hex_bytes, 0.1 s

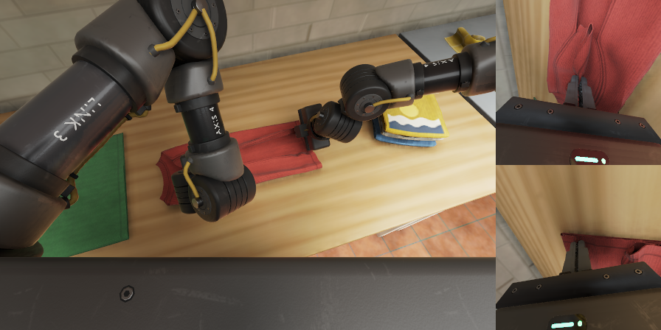R 154 556 434, -17 83 54, 25 56 -79, 2. L -132 549 297, -18 78 60, 23 63 -74, 4. Base. Head 0 60. Camera 577, 0 87 50, 100 0 0

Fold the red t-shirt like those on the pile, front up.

80080B7F87DE80380DF6A8028187F47A37FF801F4A800800800800800
